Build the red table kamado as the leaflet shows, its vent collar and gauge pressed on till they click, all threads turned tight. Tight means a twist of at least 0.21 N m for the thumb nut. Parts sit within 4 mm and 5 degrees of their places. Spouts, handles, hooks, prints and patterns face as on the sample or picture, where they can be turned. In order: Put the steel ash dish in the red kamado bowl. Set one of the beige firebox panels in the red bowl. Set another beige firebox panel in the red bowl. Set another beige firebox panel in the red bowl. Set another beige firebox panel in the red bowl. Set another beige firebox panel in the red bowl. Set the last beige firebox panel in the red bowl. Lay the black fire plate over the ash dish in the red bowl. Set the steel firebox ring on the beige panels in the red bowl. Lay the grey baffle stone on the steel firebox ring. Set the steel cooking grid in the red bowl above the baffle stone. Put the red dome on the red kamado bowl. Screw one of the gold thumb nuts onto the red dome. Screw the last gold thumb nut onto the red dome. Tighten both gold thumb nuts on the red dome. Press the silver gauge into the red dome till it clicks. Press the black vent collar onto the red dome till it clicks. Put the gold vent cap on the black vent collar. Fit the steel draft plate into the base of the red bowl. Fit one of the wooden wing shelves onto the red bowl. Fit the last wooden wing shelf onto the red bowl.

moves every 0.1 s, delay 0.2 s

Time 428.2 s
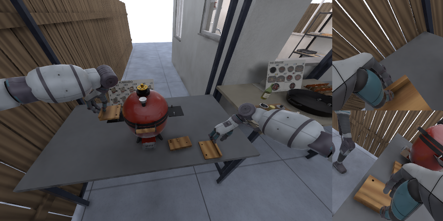C541 R589657357500600500401500489034t522531653i533585655m509585654e649572263 L401611386501600500600499509008t522456652i533427654m508429654e352542305 E512541

hold
hold
L500501501500501500500
L500502501501503499500
L500503501501504498500t503469487m500515493
L500504501501503498500
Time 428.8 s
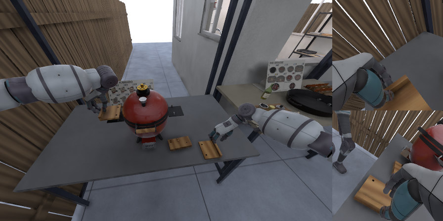C541 R589657357500600500401500489034t522531653i533585655m509585654e649572263 L401611386501600500600499509008t522456652i533427654m508429654e352543305 E512541

L500504502501502499500
L500504501
L501505500500501500500
L501505500
L500505500
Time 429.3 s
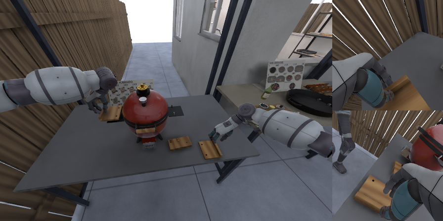C541 R589657357500600500401500489034t522531653i533585655m509585654e649572263 L401613387503600502600497504008t522456652i533427654m510429654e351543303 E512541

L500505500
L500505500t502469487m498516492
L500504500
L501504500
L501505500
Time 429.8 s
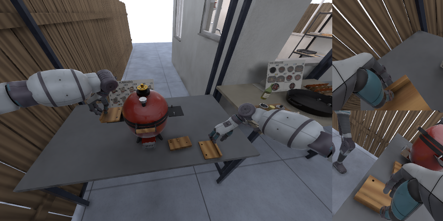C541 R589657357500600500401500489034t522531653i533585655m509585654e649572263 L401616387503600501600497503008t522456652i533427654m510429654e351544303 E512541

L500505500
L500505500
L500504500
L500504500
L500503500
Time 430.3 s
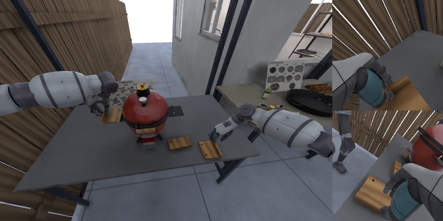C541 R589657357500600500401500489034t522531653i533585655m509585654e649572263 L401619387503600501600497503008t522456652i533427654m509429654e352545304 E512541

hold
L501503500
L500500500
hold
hold
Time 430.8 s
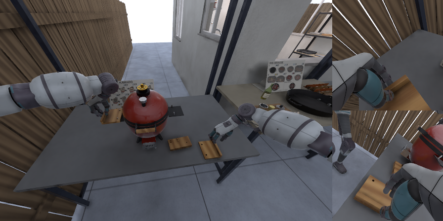C541 R589657357500600500401500489034t522531653i533585655m509585654e649572263 L401619387503600502600497503008t522456652i533427654m509429654e352545304 E512541

hold
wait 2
R501505496 L501501500t500482494i499508497m499509496
R502512493 Lt500498500i500501500m500501500
R502517491 Lt500501500i500499500m500499500
R502519491500499500500
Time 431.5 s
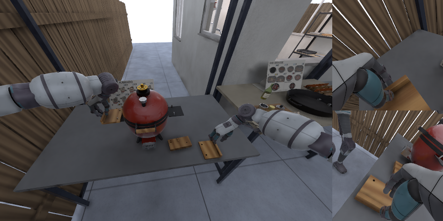C541 R589658356500600500401500489034t522531653i533585655m509585654e649573263 L401619387503600501600497503008t522456653i533427654m509428654e352545304 E512541

R502519494 Lt500500499i500499499m500500499
R501518497 L500499500t500500499i500499500m500499500
R499515500 L500491500t500504500i500496500m500496500
R500513500t500503500i500498500m500499500e497502503 L497483501t499508500i500492500m500491500
Rt500506500i500495500m500495500e499499502 L486479503t499507501i500494500
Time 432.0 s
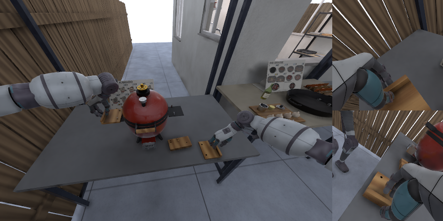C541 R590668353499600500401500488034t522531653i533585655m509585654e649577260 L401619386503600501600497503013t522459652i533424654m509426654e352545304 E512541

R500502500 L472480506t500503500i500498500m500496500
Rt500505500i500495500m500495500 L459485508
Rt500504500i500495500m500495500 L451489510
Rt500504500i500495500m500495500 L451492509
Rt500504500i500495500m500495500 L456494508e491495486
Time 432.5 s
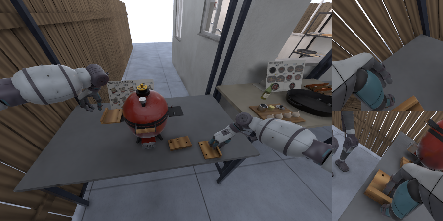C541 R589671353500600500401500488022t522537653i533579655m509579654e648578262 L388609390503600501600497503026t522465653i533419654m509418654e348543299 E512541

Rt499504500i500495500m500495500 L468495507
Rt499504500i500495500m500495500 L480496505t500500501
Rt499500500i500499500m500499500 L490499502
Rt501513496i499494498m499495498
Rt503526490i498489495m499490494
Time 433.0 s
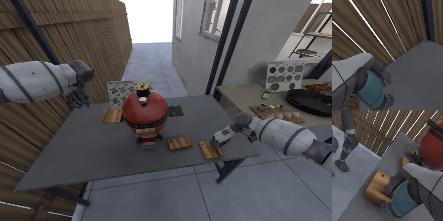C541 R589671353500600500401500488011t521541654i534572655m509573655e648578261 L370607394503600501600497503026t522465653i533419654m509418654e343541292 E512541

Rt505534485i497484493m499485492
hold
Ri497483493m498485492
hold
Rt504532487
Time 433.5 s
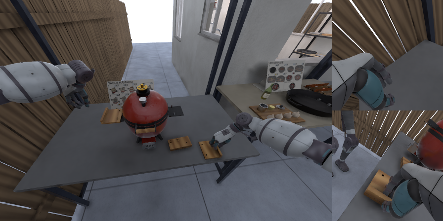C541 R589671353500600500401500488008t522544652i533572654m510572654e648578261 L370607394503600501600497503026t522465653i533419654m509418654e343541292 E512541

hold
hold
R500491500
R499481501
R496468504
R490460508
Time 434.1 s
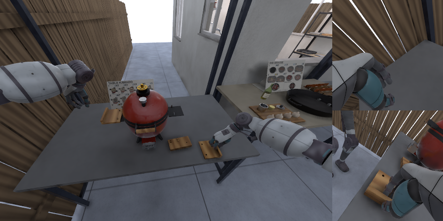C541 R589670352500600500401500488008t521544653i533572654m508572654e648577261 L370607394503600501600497503026t522465653i533419654m509418654e343541292 E512541

R483454514e499482513
R479455518499500500500e495482519
R477454520499499500500e492484522
R477455520e490485522
R477454520e489484522
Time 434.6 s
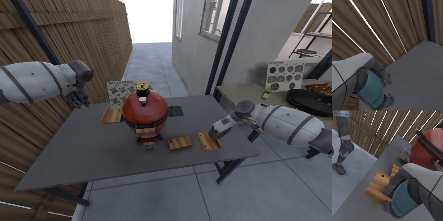C541 R583649358500600500401500488008t521544653i533572654m508572654e649569265 L370607394503600502600497503026t522465653i533419654m509418654e343541292 E512541

R478454520499500500500e488483523
R476456521e486484525
R473457523e483485526
R470460525500499500500e479485528
R468465527e475486531
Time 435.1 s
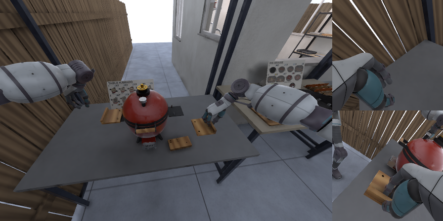C541 R571625370501600499401500487008t521544653i533572654m508572654e643561278 L370607394503600501600497503026t522465653i533419654m509418654e343541292 E512541

R465473530e470489534
R463479533500500500500e465490535
R461488535e460493535
R460495535500500500500e456496534 L500500500
R462502532e456499531
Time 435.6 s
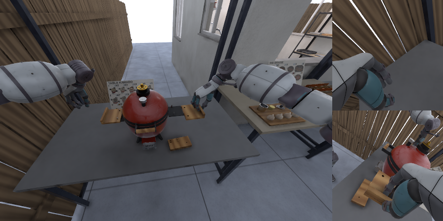C541 R553607385501600498401501486008t521544653i533572654m508572654e628554295 L370606394503600501600497503026t522465653i533419654m509418654e343541292 E512541

R467504528500499500500e460500525
R479510518e474504515
R492514508e489506505
R500509501
R502502499
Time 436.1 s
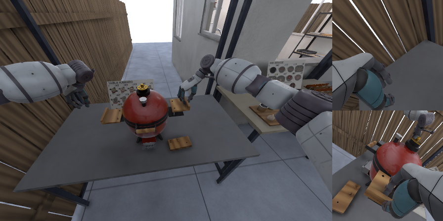C541 R536608401501600497401500485008t521544653i532572654m508572654e607553310 L370607393503600501600497503026t522465653i533419654m509418654e343541292 E512541

R501501499
hold
hold
hold
R501501500
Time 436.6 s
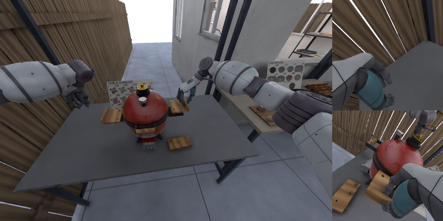C541 R535611402501600498401501485008t521544653i532572654m508572654e606554311 L370606394503600501600497503026t522465653i533419654m509418654e343541292 E512541

R501503501501501501500
R500505501
R500505502500501502500
R500504502
R501505501
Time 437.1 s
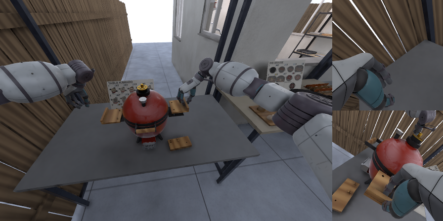C541 R535612402500600498401500486008t521544653i532572654m508572654e606555310 L370606394503600501600497503026t522465653i533419654m509418654e343541292 E512541

R500505500
R500505499
R500505499
R500506500
R500506500
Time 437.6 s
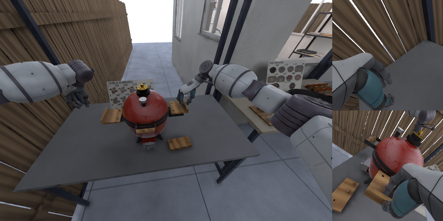C541 R535615402499600498401499487008t521544653i532572654m508572654e606557310 L370607394503600501600497503026t522465653i533419654m509418654e343541292 E512541

R500505500
R500505500
R500505500
R500505500
R500505500
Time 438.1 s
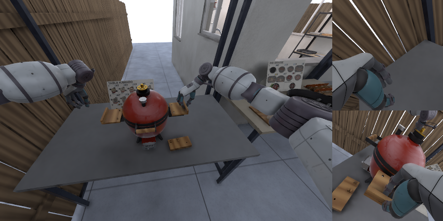C541 R536618402499600498401499487008t521544653i532572654m508572654e606559310 L370607394503600501600497503026t522465653i533419654m509418654e343541292 E512541

R500505500
R500505500
R500504500
hold
Rt503532487i498482493m500485493
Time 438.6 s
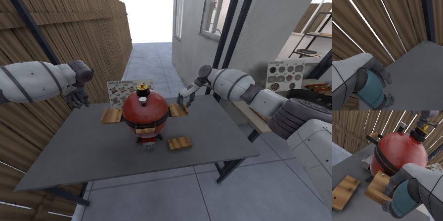C541 R536621402499600498401499486008t521544653i532572654m508572654e605561310 L370607394503600501600497503026t522465653i533419654m509418654e343541292 E512541

hold
hold
Rt501517495i498491497m499492497
Rt499500500i499500500m499500500
Rt500499500i499501500
Rm500501500
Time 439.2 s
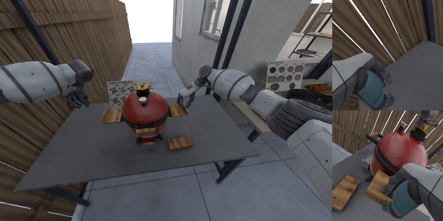C541 R536621403499600498401499487008t521543653i533572654m509572654e605561310 L370607394503600501600497503026t522465653i533419654m509418654e343541292 E512541

Ri500501500
Rt500500499i500501500m500501500
Rt500496499i500505499m500505499
Rt501492500i501508500m500509500
hold
